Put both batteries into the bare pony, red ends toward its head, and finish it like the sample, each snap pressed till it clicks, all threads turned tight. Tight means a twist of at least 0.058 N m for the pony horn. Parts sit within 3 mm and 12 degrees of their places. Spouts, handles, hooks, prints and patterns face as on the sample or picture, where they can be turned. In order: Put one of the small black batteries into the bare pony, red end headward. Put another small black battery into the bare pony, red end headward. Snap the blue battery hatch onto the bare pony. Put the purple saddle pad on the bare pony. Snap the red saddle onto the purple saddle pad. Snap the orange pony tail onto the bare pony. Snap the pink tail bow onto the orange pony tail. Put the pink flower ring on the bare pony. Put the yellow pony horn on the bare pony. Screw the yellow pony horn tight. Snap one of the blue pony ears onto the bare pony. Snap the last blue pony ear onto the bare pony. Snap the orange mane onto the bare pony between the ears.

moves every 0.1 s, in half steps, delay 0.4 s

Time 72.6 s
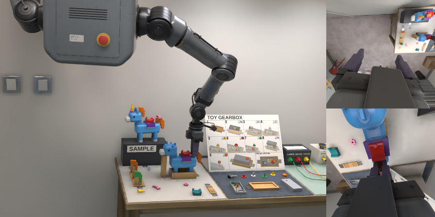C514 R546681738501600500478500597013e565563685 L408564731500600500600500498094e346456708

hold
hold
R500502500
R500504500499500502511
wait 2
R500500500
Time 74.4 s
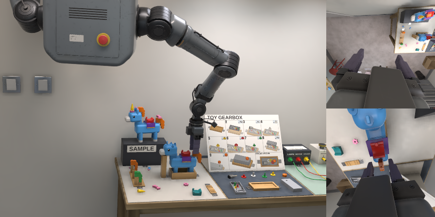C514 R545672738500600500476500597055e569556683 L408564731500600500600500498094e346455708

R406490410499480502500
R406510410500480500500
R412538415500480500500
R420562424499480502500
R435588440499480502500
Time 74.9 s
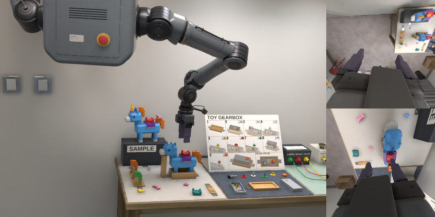C514 R524657717500600500462500592055e574550677 L408564731500600500600500498094e346455708

R452604457500480500500e463564500
R472606471500480500500e463556503
R484596484502482501500e465548504
R494580495502486501500
R497562497501490498500
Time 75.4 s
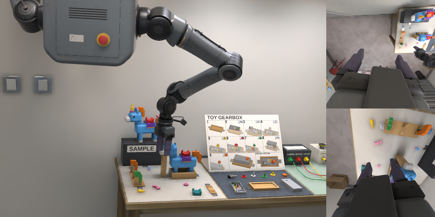C514 R505673700500600500446500584055e566566676 L408564731500600500600500498094e346455708

R500540500501494498500
R500524500
R502510501
R500504500
hold
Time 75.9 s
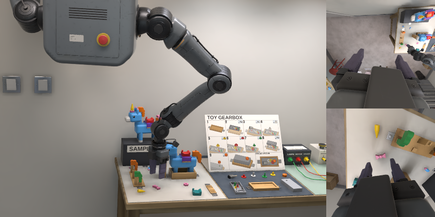C514 R502696697501600500435500576055e558576677 L408564731500600500600500498094e346455708

hold
hold
R500508500
R500518500
R498528499499498502500
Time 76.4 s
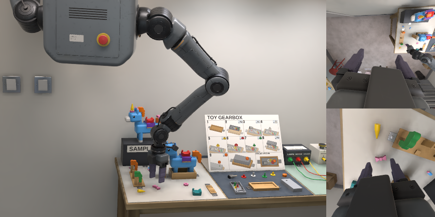C514 R502698697500600500435500576055e557577677 L408564731500600500600500498094e346455708

R500536500
R500534503
R500528500
R500518500
R500510500
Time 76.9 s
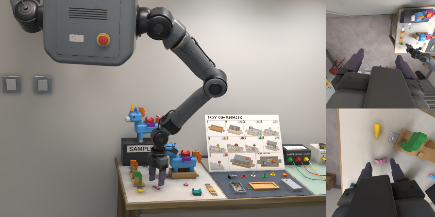C514 R502705697500600500434500575055e555580677 L408564731500600500600500498094e346455708

R500504500
R500502500
hold
R500500500500500500460
R500500500500500500460
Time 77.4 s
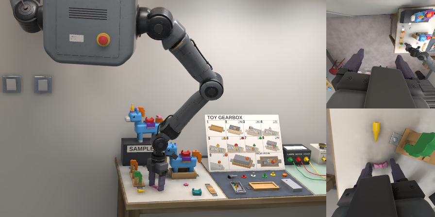C514 R502708697500600500434500575055e552582678 L408564731500600500600500498094e346455708

R500500500500500500460
hold
R500500500500500500460
R500500500500500500490
R500500500500500500490
R500500500500500500490
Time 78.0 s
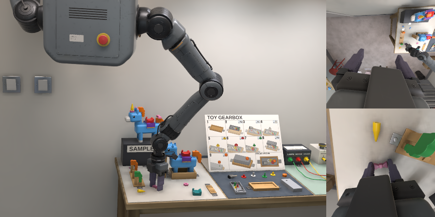C514 R502709697500600500434500575037e552582678 L408564731500600500600500498094e346455708

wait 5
R500486500
R503468500
R514444499500502500500
R529424496500506500500
R557412501500512500500
R580410510500518500500
R594420532500522500500
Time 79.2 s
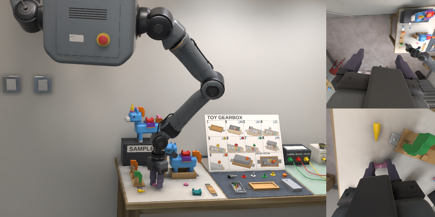C514 R503702696500600500435500576037e556578677 L408564731500600500600500498094e346455708

R597432553500522500500
R591442572500522500500
R585450585500522500500
R573462596499522502500
R565470602499522502500
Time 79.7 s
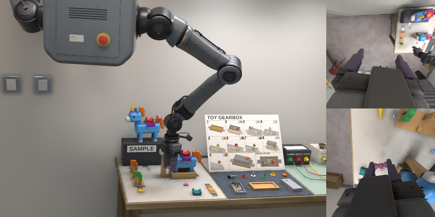C514 R521681701500600500446500584037e571558672 L408564731500600500600500498094e346455708

R552478596498522499500
R540488586500522497500
R524502568501518498500e483516538
R515512547500512500500
R508514525500506500500
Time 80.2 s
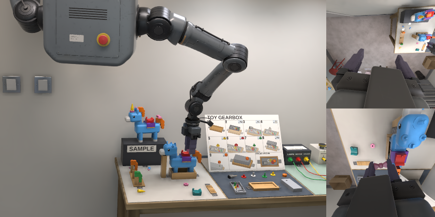C514 R542670726499600500465500594037e573553678 L408564731500600500600500498094e346455708

R502514507
R501510498
R501506498
R500504500
hold
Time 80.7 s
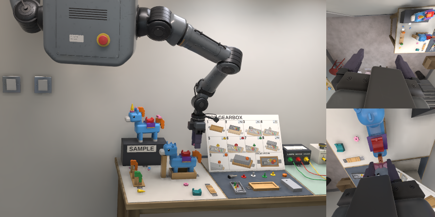C514 R547672739500600500477500597037e569557685 L408564731500600500600500498094e346456708

R500502500
hold
hold
hold
hold
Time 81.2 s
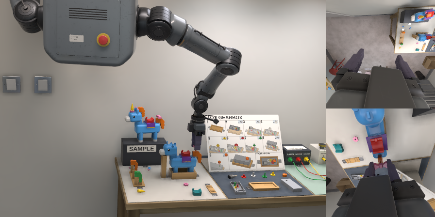C514 R547673739500600500477500597037e569557685 L408564731500600500600500498094e346456708

R498504499500502500500
R500508497500504500500
R501510498
R501508498
R498508499
R498508499
hold
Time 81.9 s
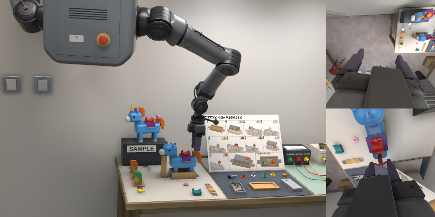C514 R547674739500600500479500598037e568558685 L408564731500600500600500498094e346456708

hold
hold
R500504500
R500508497
R498512493500502500500
R495514490498502499500
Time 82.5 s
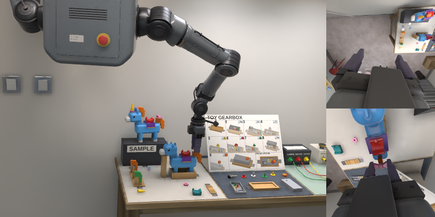C514 R547676739500600500478500598037e568559685 L408564731500600500600500498094e346456708

R495518488
R494520485498500499500
R494522485
R493520486
R496512492
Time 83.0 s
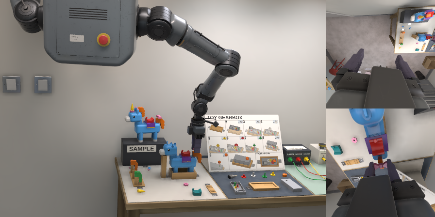C514 R547676739501600500479500598037e568559685 L409564731500600500600500498094e346455708

R498504499499498502500
R500498500
R499492502
R500492503
hold
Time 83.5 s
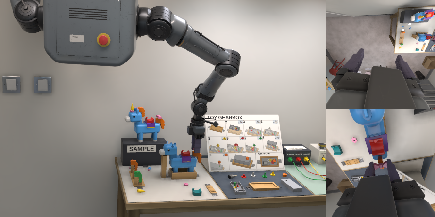C514 R547676738500600500479500598037e568559685 L408564731500600500600500498094e346456708

hold
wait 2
R500502500
R500506500500500500510
hold
hold
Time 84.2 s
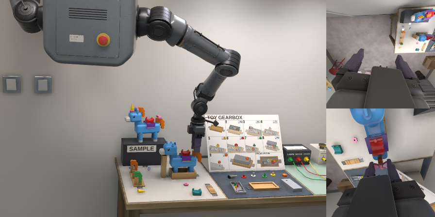C514 R547675739500600500479500598037e568558685 L408564731500600500600500498094e346456708

hold
R500498500
R500486500
R501472498500500500491
R496458486
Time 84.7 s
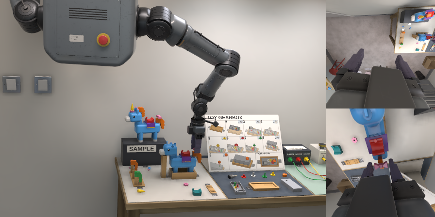C514 R547676739500600500479500598047e568559685 L408564731500600500600500498094e346456708

R489454467
R476476435
R466510411
R460548401
R464576409
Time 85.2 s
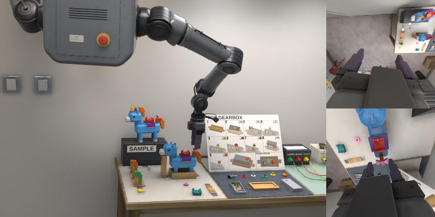C514 R546668735500600500479500598038e571553681 L408564731500600500600500498094e346456708

R473592433500502500500
R484594457
R493582481
R496566492
R498544499
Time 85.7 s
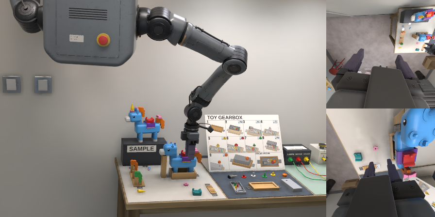C514 R537684711500600500479500598038e572557674 L408564731500600500600500498094e346456708

R500526500
R502512501
hold
hold
R500500500
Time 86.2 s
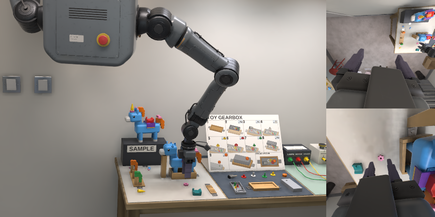C514 R536697709500600500479500598038e566567675 L408564731500600500600500498094e346456708

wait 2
R502508501
R502518501
R500530500
R500536500
R500534500e483520511
R500526500e485514511
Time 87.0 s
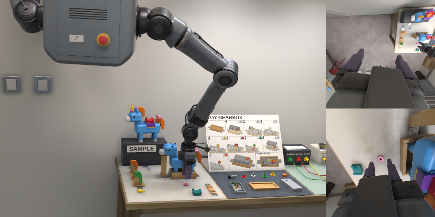C514 R537699710500600500479500598038e565569675 L408564731500600500600500498094e346456708

R502518501
R501512498
hold
hold
R500500500500500500478
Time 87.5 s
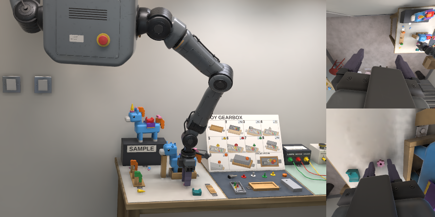C514 R537708710500600500479500598038e560574677 L408564731500600500600500498094e346455708

hold
hold
hold
hold
hold
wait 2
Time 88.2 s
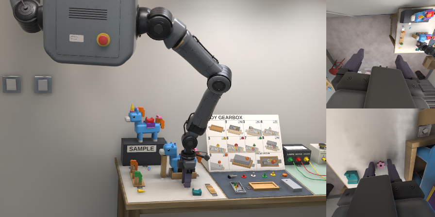C514 R537709710500600500479500598021e560574677 L408564731500600500600500498094e346455708

R500486500
R500468500500502500500
R502440501500508500500
R497414503499516502500
R494390508499530502500
R487376512500546500500
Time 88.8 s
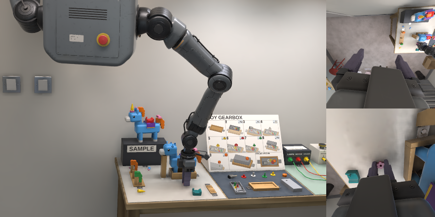C514 R536705710500600500480500598021e562572676 L408564731500600500600500498094e346455708

R478372520500554500500
R466378531499558502500
R448392546499558502500
R434412557498558499500
R427442561498558499500
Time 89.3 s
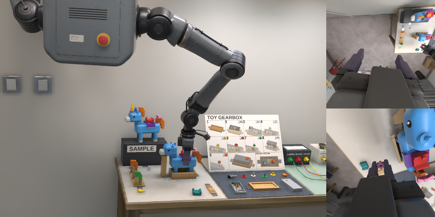C514 R532672713500600501518499598021e573555672 L408564731500600500600500498094e346456708

R430472561500556500500e462546560
R444502547500546500500
R463522532499534502500
R481524516499520502500
R495516506
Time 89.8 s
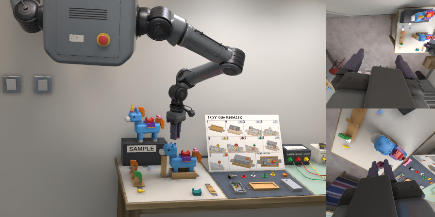C514 R517655727500600500562500579021e569558682 L408564731500600500600500498094e346456708

R500510500
R500506500
R500504500
hold
hold
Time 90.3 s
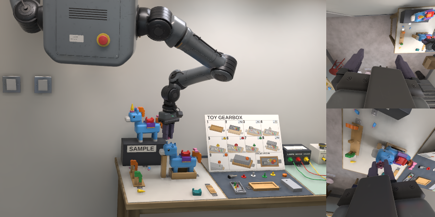C514 R512660731500600500574500567021e564564686 L408564731500600500600500498094e346456708

hold
R500502500
hold
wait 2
R500504500
R500508500
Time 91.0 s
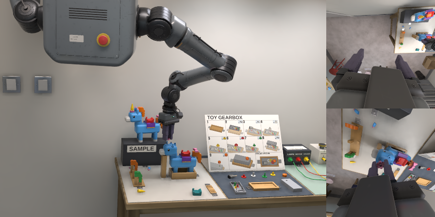C514 R512661731500600500574500567021e564564686 L408564731500600500600500498094e346456708

R498510499
R500510500501502498500
R500512500
R500512500500500500500
R500510500
R502510501
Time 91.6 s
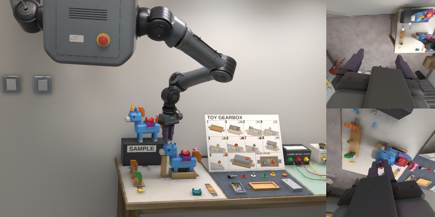C514 R512663731500600500574500567021e564565686 L408564731500600500600500498094e346456708

R500512500
R500510500
R500506500
hold
hold
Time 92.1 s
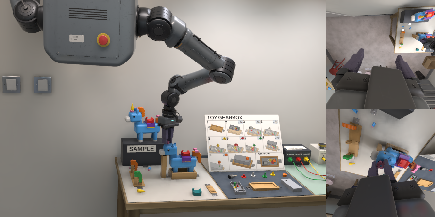C514 R512666731500600500574500567021e563567686 L408564731500600500600500498094e346456708

hold
R500500500500500500510
R500500500500500500508
hold
hold
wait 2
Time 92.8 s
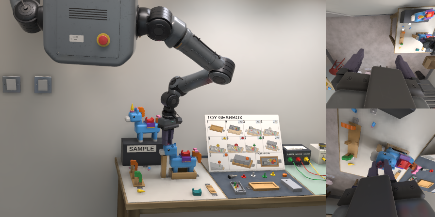C514 R512667731500600500574500567021e563567686 L408564731500600500600500498094e346456708

R500494500
R500480500
R497466497500504500495
R493454489500512500500
R483462470499528502500
R472488450499548502500
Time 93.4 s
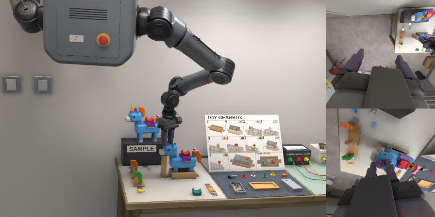C514 R512666731500600500574500567029e563566686 L408564731500600500600500498094e346456708

R463516432496564502500
R460534427496570502500
R462546431497574503500
R460552432497576503500
R462554434496576502500
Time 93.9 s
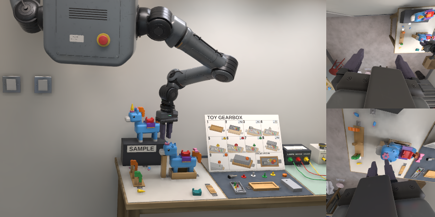C514 R506659721499600499593501538024e565566682 L408564731500600500600500498094e346456708

R463556435495574503500
R465558436495574503500e485526459
R465560439496574502500e482526459
R465562442496574502500
R468562442494572500500
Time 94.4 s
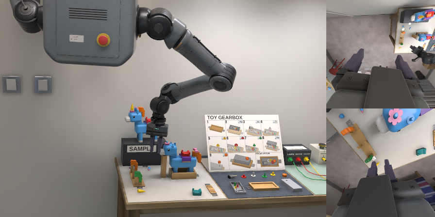C514 R496672704496600498597503475024e561575671 L408564731500600500600500498094e346456708

R475560452494562500500
R480554468496548502500
R489542483499530502500e478520471
R495528493500514500500e482514477
R498514499e489508488
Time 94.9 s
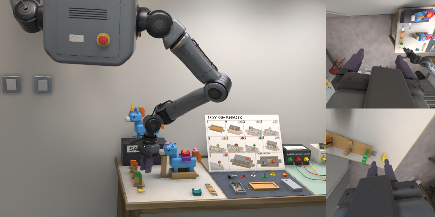C514 R487691686493600496554501416024e554583659 L408564731500600500600500498094e346455708

R502506501
R500502500
hold
hold
hold
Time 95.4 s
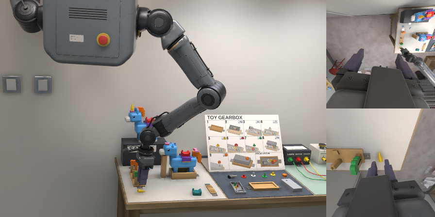C514 R485698684492600496541500409024e550586654 L408564731500600500600500498094e346455708

R502508501
R502518501
R500530500
R500536500
R500534500
R502526501
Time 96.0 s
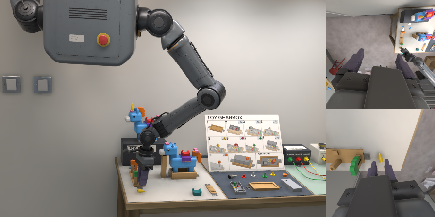C514 R485700684492600496541500409024e549587654 L408564731500600500600500498094e346455708

R499518502
R500510500
R502504501
R502502501
hold
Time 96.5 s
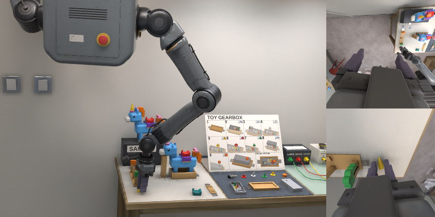C514 R486707684492600496541500409024e545590655 L408564731500600500600500498094e346455708

R500500500500500500476
hold
hold
hold
hold
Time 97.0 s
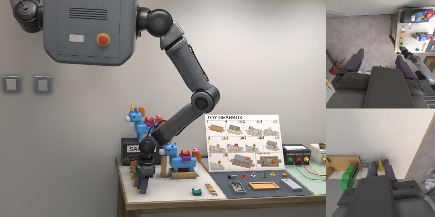C514 R486708684492600496541500409024e545590655 L408564731500600500600500498094e346455708

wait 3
R500486500
R500468500500498500500
R503446503503492503500
R504430508510486506500e548460502
R513422519521472510500
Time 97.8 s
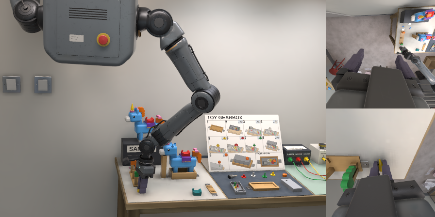C514 R485707684492600497541500409013e546590655 L408564731500600500600500498094e346455708

R517422530531458513500
R522426537537452513500
R524430543542450512500
R526434550548450509500
R529438553553450505500
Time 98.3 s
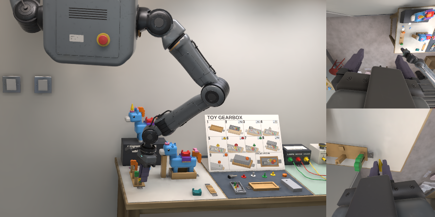C514 R487691688486599506555513418013e559577655 L408564731500600500600500498094e346455708

R530444557561454502500
R533448560571458500500
R535450561581462497500
R535452564589468494500
R535456567594476491500
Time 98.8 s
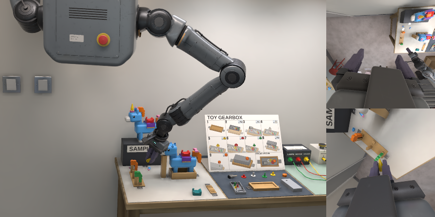C514 R495671702467585541583546470013e571560654 L408564731500600500600500498094e346455708

R535460567598482489500e456572481
R534464565597490485500e436594485
R531470563592496484500e415608489
R526486550574502487500e400608494
R520504538554504488500e397596502
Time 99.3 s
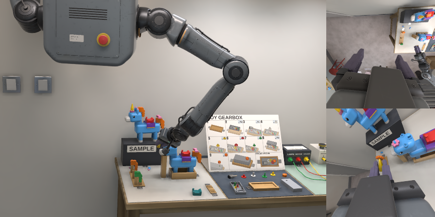C514 R505658720454535582587537534013e567566650 L408564731500600500600500498094e346455708

R510512522529504493500
R502514507
R502510501502502501500
R502508501
R499506502
